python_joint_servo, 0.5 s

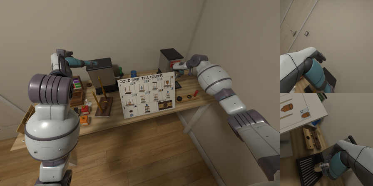R joints 59 38 -26 71 59 -59 -46, 890 -409 147, 27 -19 -94, 71 70 7, 5, tips 21 39 153, 24 73 155, 9 56 78. L joints 34 18 -8 144 -10 -86 95, 641 219 470, 85 -40 -34, -46 -88 -11, 119, tips 21 13 152, 30 -130 154, 6 -130 154. Torso joints 524. Base. Camera 162 -8 719, 68 -7 -73, -10 -100 0
right.servo_j([1.029, 0.661, -0.448, 1.239, 1.025, -1.029, -0.802])
right.gripper.move(0.005)
right.move_thumb(0.021, 0.039, 0.153)
right.move_index(0.024, 0.073, 0.155)
right.move_middle(0.009, 0.056, 0.078)
left.servo_j([0.601, 0.306, -0.140, 2.506, -0.172, -1.500, 1.662])
left.gripper.move(0.119)
left.move_thumb(0.021, 0.013, 0.152)
left.move_index(0.030, -0.130, 0.154)
left.move_middle(0.006, -0.130, 0.154)
torso.move(0.524)
base.move(0.000, 0.000, 0.000)

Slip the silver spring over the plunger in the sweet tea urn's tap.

right.servo_j([1.030, 0.663, -0.448, 1.247, 1.015, -1.033, -0.784])
right.gripper.move(0.012)
right.move_thumb(0.022, 0.033, 0.153)
right.move_index(0.023, 0.081, 0.155)
right.move_middle(0.009, 0.055, 0.080)
left.servo_j([0.602, 0.306, -0.140, 2.506, -0.172, -1.501, 1.662])
